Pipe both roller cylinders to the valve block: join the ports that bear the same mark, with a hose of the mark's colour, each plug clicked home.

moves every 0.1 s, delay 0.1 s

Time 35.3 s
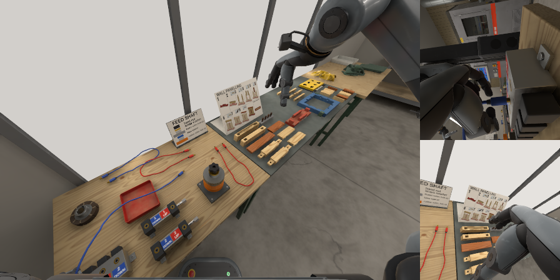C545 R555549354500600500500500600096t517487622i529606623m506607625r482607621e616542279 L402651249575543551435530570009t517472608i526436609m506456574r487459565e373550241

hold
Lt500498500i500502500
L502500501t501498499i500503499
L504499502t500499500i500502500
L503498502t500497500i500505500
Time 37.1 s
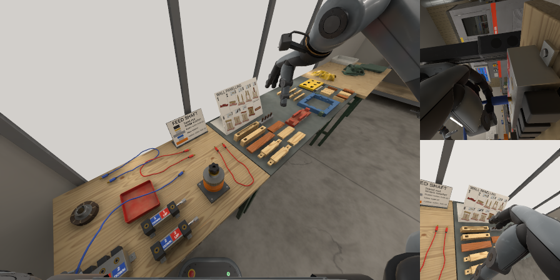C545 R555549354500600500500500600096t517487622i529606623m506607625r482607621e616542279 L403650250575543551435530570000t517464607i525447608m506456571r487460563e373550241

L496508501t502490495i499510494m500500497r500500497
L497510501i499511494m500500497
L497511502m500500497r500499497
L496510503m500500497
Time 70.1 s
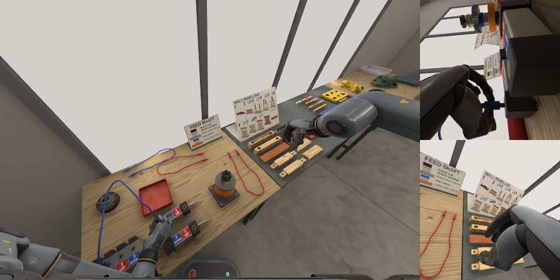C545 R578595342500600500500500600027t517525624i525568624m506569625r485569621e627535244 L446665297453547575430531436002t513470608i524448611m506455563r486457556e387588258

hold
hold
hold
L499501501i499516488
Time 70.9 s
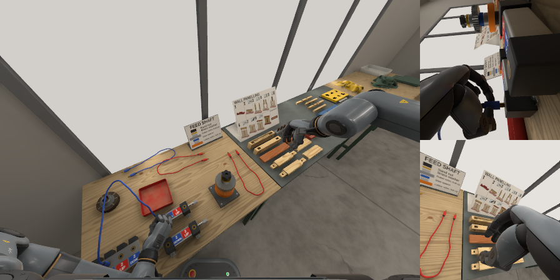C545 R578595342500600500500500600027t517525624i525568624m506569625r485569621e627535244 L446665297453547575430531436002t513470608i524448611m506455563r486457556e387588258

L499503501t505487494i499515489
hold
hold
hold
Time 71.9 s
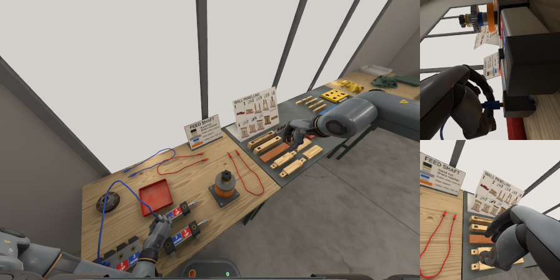C545 R578595342500600500500500600027t517525624i525568624m506569625r485569621e627535244 L446665297453547575430531436002t513470608i524447611m506455563r486457556e387588258

Lt500503499i500498499
L500499501t500503499i500498499
L498497501t502506500i501488499m500501504r500501504
L497494501t503503500i501490499m500502507r500501505
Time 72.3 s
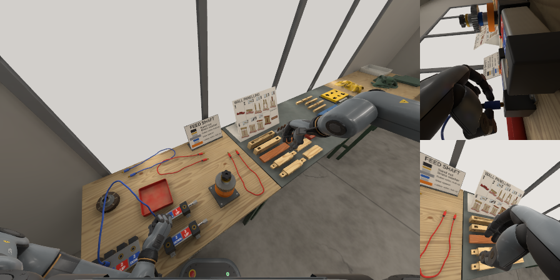C545 R578595342500600500500500600027t517525624i525568624m506569625r485569621e627535244 L446665297453547575430531436007t513473608i525445611m506455563r486457556e387588258

L496492501t503499500i501493499m500502508r500501505
L496491501t502496500m500500507r500501506
L497494501t501495500m500499505r500501505
Lt501497500r500501504
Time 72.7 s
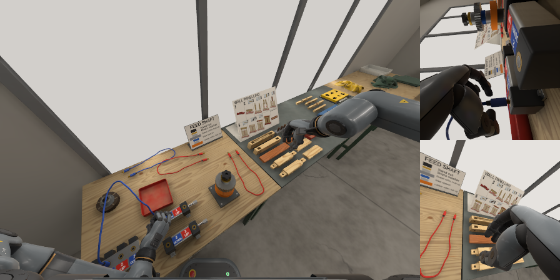C545 R578595342500600500500500600027t517525624i525568624m506569625r485569621e627535244 L444662298453547575430531436012t516475608i526435609m506457571r487459562e385585257

Lm500499502
Lm500500502r500500501
Lm500500502
hold
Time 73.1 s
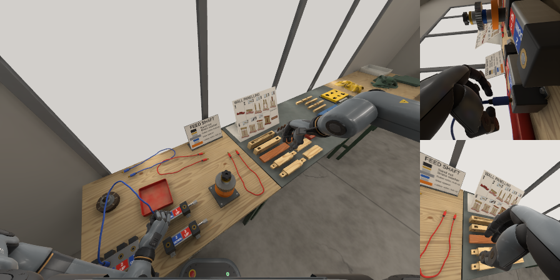C545 R578595342500600500500500600027t517525624i525568624m506569625r485569621e627535244 L444661298453547575430531436009t517471608i526435609m506456574r487460566e385584257

hold
hold
Lm500499501
Li500502499
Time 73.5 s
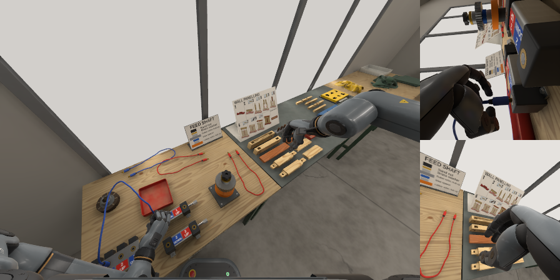C545 R578595342500600500500500600027t517525624i525568624m506569625r485569621e627535244 L444661298453547575430531436009t517471608i526435609m506457575r487460566e385585257

L499501501t501497499i500505498m500500499r500500499
L498502502t500496500i499505500m500500499r500500501
Li499504500
Li500504501m500500501r500500501
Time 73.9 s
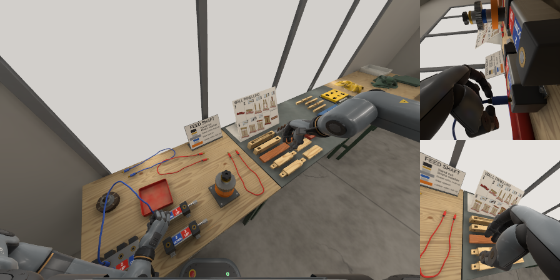C545 R578595342500600500500500600027t517525624i525568624m506569625r485569621e627535244 L444662298453547575430531436004t517469607i525440609m506456574r487460566e385584257

Lt500498500i500505500
Lt500498500i499505500
Lt500497500i500501500
Lt500496500
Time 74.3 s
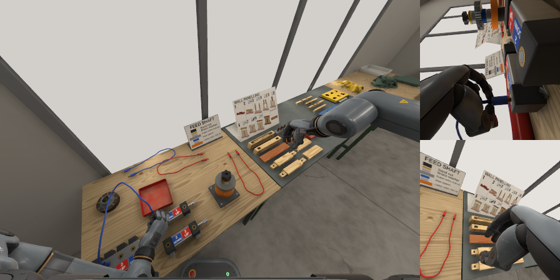C545 R578595342500600500500500600027t517525624i525568624m506569625r485569621e627535244 L444662298453547575430531436000t517467608i525444609m506456575r487460567e385584257

Lt500496500
Lt500500499i500501499
Lt501497498i500506497m500500499r500500499
Lt501492496i499510495m500500497r500500497
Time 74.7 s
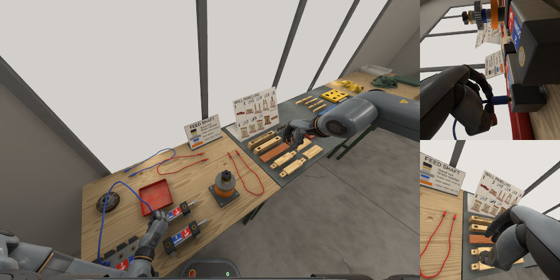C545 R578595342500600500500500600027t517525624i525568624m506569625r485569621e627535244 L444662298453547575430531436000t517465608i525443609m506456575r487460567e385584257

Lt502488494i499512493
L500501500t502490495i499510494m500500497r500500497
L501503499t502491496i499509495m500500497r500500497
L501505498m500500497r500500497
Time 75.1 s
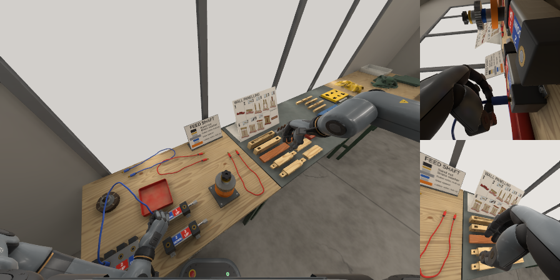C545 R578595342500600500500500600027t517525624i525568624m506569625r485569621e627535244 L444662299453547575430531436000t517464607i525445608m506456571r487459564e385584257

L500507498t502490495i499510494m500500497r500500497e503504503
L499508498m500500497r500500497
L497509498m500500497
L497509498m500500497r500499497
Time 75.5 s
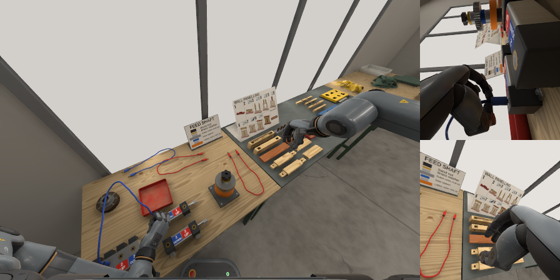C545 R578595342500600500500500600027t517525624i525568624m506569625r485569621e627535244 L444664298453547575430532436000t516463606i525445608m506456568r487459560e386586258

L497510498
L497510498m500500497
L497510498m500499498r500499498
hold
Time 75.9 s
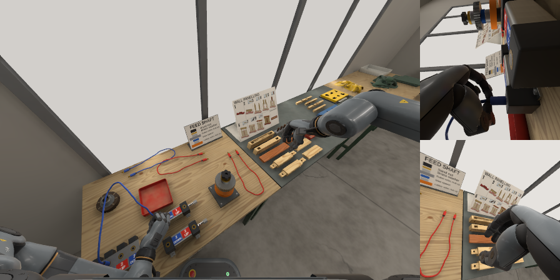C545 R578595342500600500500500600027t517525624i525568624m506569625r485569621e627535245 L444664299453546575430533436000t515462605i525445608m506456564r487458558e386586259

hold
hold
hold
hold
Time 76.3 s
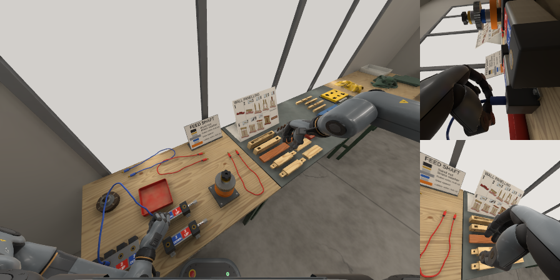C545 R578595342500600500500500600027t517525624i525568624m506569625r485569621e627535245 L444664299453546575430533436000t515462605i525444607m506455564r486458556e386586258

hold
hold
hold
L498505498t504491497
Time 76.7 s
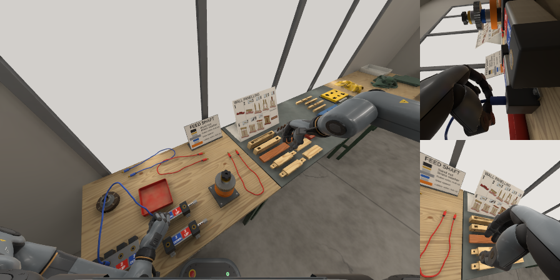C545 R578595342500600500500500600027t517525624i525568624m506569625r485569621e627535244 L444664299453546575430533436000t515462605i525445607m506455564r486458556e386586258

L499500499t503494498i499508497m500501501r500500501
L499497500t502503501i500499499m500501505r500501505
L500495500t501511503i501490501m500503509
L500494500t501513503i501488501m500501508r500503508
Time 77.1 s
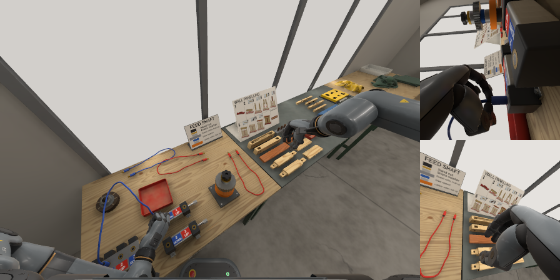C545 R578595342500600500500500600027t517525624i525568624m506569625r485569621e627535244 L444663298453547574430531436000t517464606i525444608m506456566r487458559e386585258

L501494499t500511502i501488501m500499508r500501507
L504493496t500505499i500495500m500498506
L509489490m500499505
L515478479m500500501
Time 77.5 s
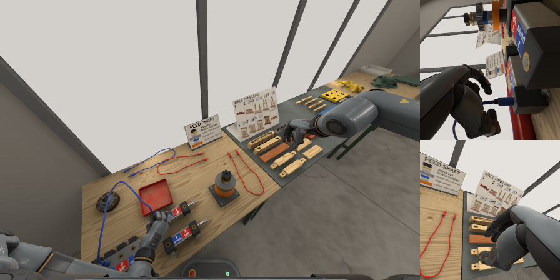C545 R578595342500600500500500600027t517525624i525568624m506569625r485569621e627535244 L445660297453547575430531436015t517475608i526432609m506456576r487460567e385584258

L521466471m500500499e499501495
L522453473m500500498e498498497
L521448484500499499500e495495491
L517467510495494495500e498500492
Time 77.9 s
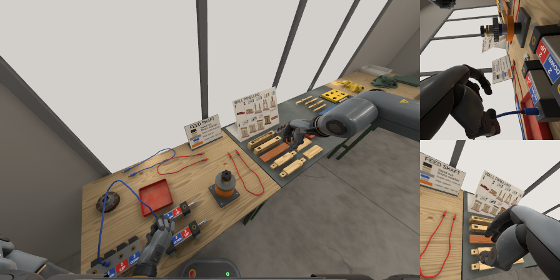C545 R578595342500600500500500600027t517525624i525568624m506569625r485569621e627535244 L454643286453547574430531436015t517475607i526432609m506456576r487460567e384584256

L514492535489488491500
L513507547486484487500
L511513549485483484500
L511516550486482482500e514510517
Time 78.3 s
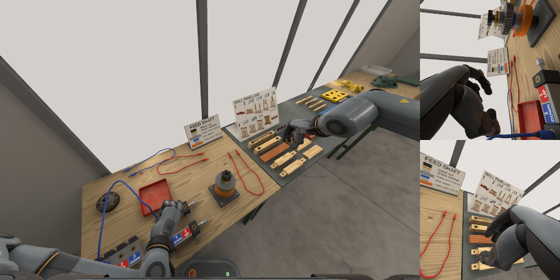C545 R578595342500600500500500600027t517525624i525568624m506569625r485569621e627534244 L460641300449566555449528419015t517475607i526432609m506456575r487460567e386586256

L511517550487481481500e515511519
L511517551488481480500e516511517
L511518552490482479500e516511516
L511518553492482478500e517511515
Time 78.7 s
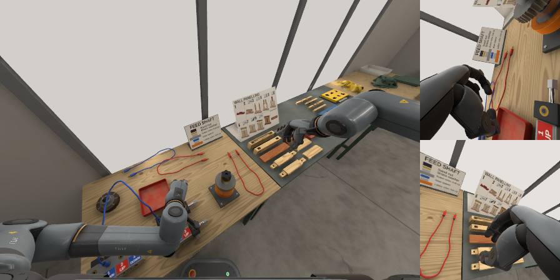C545 R578595342500600500500500600027t517525624i525568624m506569625r485569621e627535244 L465649321459587527481520404015t517475607i526432609m506456575r487460567e392592263

L510518553493481478500e519512514
L510517553494481478500e521512513
L510517552496481477500e522512512
L511517550499481476500e523512511
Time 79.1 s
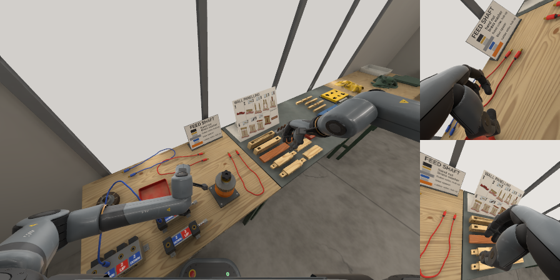C545 R578595342500600500500500600027t517525624i525568624m506569625r485569621e627535244 L470657342485599508513510401015t517475607i526432609m506456575r487460567e401597269

L510517549500481477500e524512510
L510517548502481477500e526513509
L511516546503481477500e527512508
L512515544505481477500e530512507
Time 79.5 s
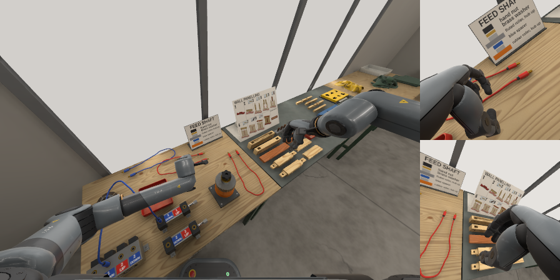C545 R578595342500600500500500600027t517525624i525568624m506569625r485569621e627535244 L477665363517598508542500409015t517475607i526432609m506456575r487460567e412602274

L513514542506481478500e532511507
L514513536505486484500e531506510
L513509529504492491500
L507504516503496496500
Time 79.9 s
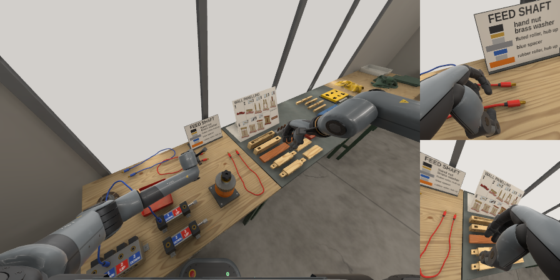C545 R578595342500600500500500600027t517525624i525568624m506569625r485569621e627535244 L484670380540589520560491421015t517475607i526432609m506456575r487460567e425606278

L501502505
hold
hold
L504503502
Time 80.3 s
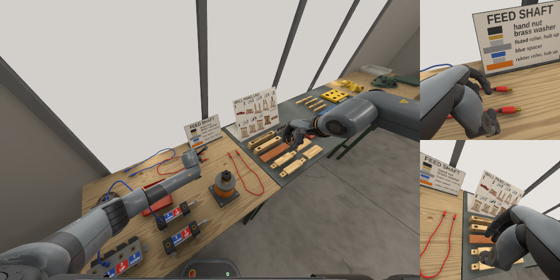C545 R578595342500600500500500600027t517525624i525568624m506569625r485569621e627535244 L485671382541588523562491422015t517475607i526432609m506456575r487460567e429606280

L509507505
L512511508500501500500
L513514508
L512517507
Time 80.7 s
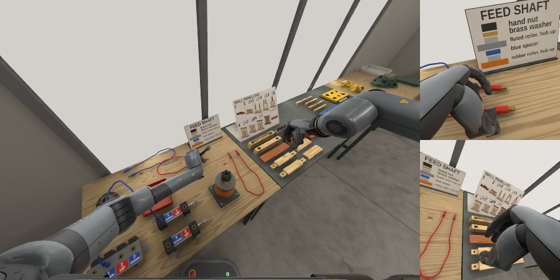C545 R578595342500600500500500600027t517525624i525568624m506569625r485569621e627535244 L489675385542588522561491421015t517475607i526432609m506456575r487460567e434606282

L508519504
L504516503
L502513501
L501507500
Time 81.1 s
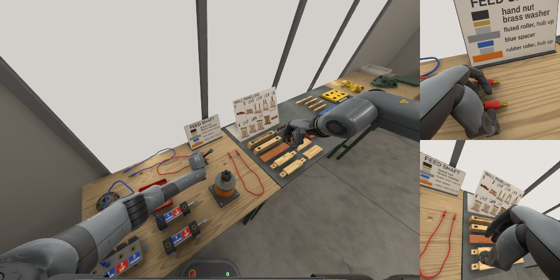C545 R578595342500600500500500600027t517525624i525568624m506569625r485569621e627535244 L492682386542588522561491421015t517475607i526432609m506456575r487460567e443605284

hold
hold
hold
hold
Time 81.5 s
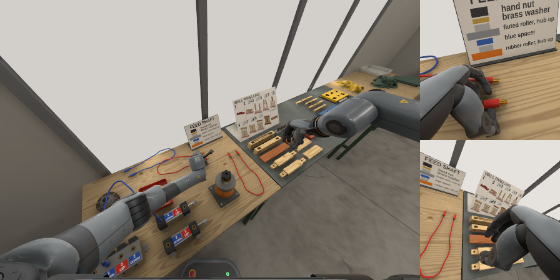C545 R578595342500600500500500600027t517525624i525568624m506569625r485569621e627535244 L492683386541588522561491421015t517475607i526432609m506456575r487460567e445605284

hold
hold
L499501500r500501500
hold
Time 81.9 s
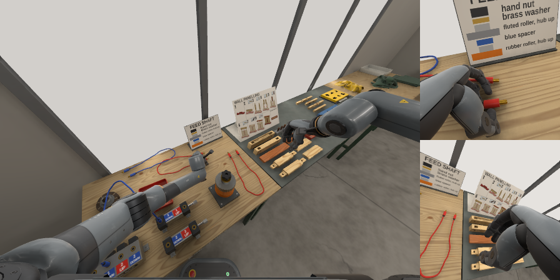C545 R578595342500600500500500600027t517525624i525568624m506569625r485569621e627535244 L492683386541588522561491421015t517475607i526432609m506456575r487460567e445605284

L500501500
hold
L500501500t500497500i500503500
Lt500495500i499505500r500499500
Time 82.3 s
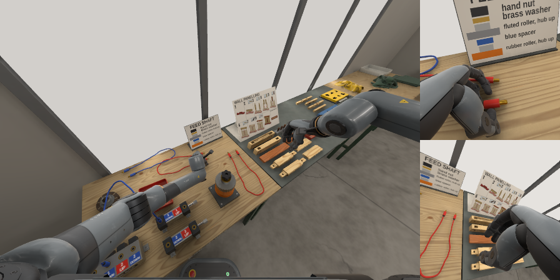C545 R578595342500600500500500600027t517525624i525568624m506569625r485569621e627535244 L492683386541588522561491421015t517475607i526432609m506456575r487460567e445605284

hold
Li499505500
Li499505500
Lt500502500i499505500
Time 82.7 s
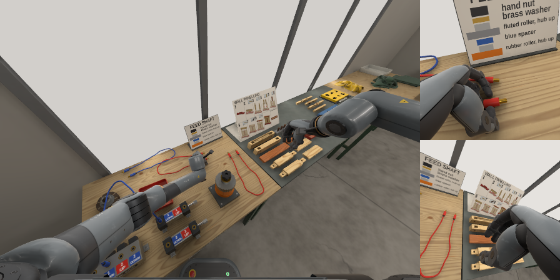C545 R578595342500600500500500600027t517525624i525568624m506569625r485569621e627535244 L492683387541588522561491421008t517471608i525438609m506456575r487460566e445605284

L500501500t500504500i499505500
Li499505500
Lt500502500i499505500
Li499505500
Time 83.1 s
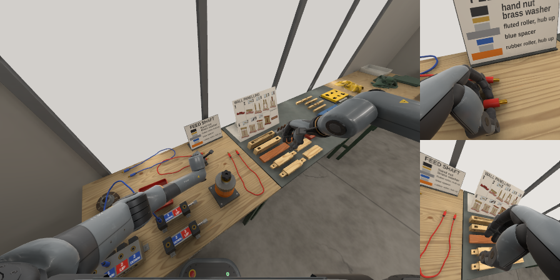C545 R578595342500600500500500600027t517525624i525568624m506569625r485569621e627535244 L492684387541588522561491421008t517474607i525444609m506456575r487460566e445605284

Lt500498500i500501499
Lt501491498i500506496m500500498r500500499
Lt502485495i499512492m500500497r500500497
Lt502482493i499515490
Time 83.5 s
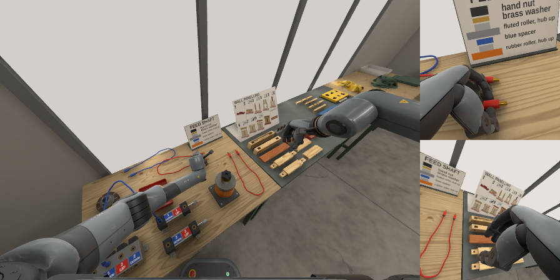C545 R578595342500600500500500600027t517525624i525568624m506569625r485569621e627535244 L492684387541588522561491421005t517472608i525446608m506456574r487459566e445605284

Li499515490m500500497r500500497
Lt503483492i499516490m500500497r500500497
Lm500500497
Lt503483492m500500497r500500497
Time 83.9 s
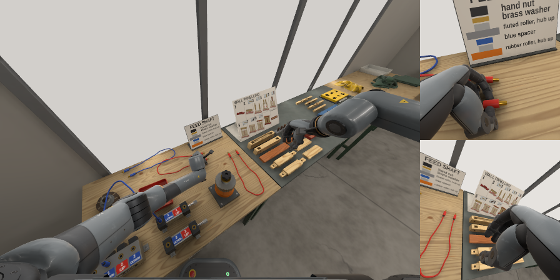C545 R578595342500600500500500600027t517525624i525568624m506569625r485569621e627535244 L492683387541588522561491421002t516470607i524447608m506456570r487459562e445605284

Lm500500497
L500498500
L499485500i499517489m500500497r500499497
L498469499
